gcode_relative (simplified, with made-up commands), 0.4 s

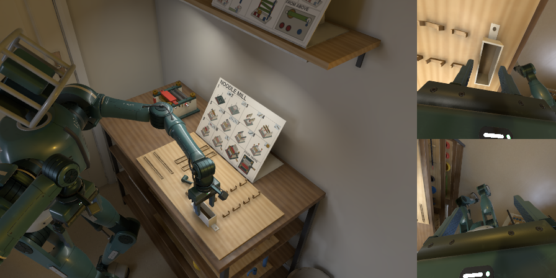R 281 -266 1114, -1 0 -100, -26 -97 0, 110. L 557 23 863, 0 0 -100, -69 -72 0, 54. Base. Camera 684 -722 1854, -11 75 -65, 99 14 0

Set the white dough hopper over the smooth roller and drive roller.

T2 G91 G1 X0.1 Y-0.1 Z-16.5
